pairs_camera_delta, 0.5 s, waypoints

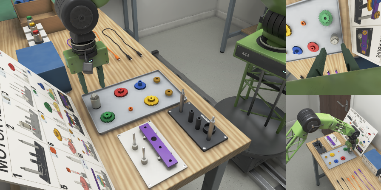R -151 -20 718, 4 75 66, -87 35 -34, 44. Camera 514, -4 -75 -66

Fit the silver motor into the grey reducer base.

position x=+2 y=+30 z=+22
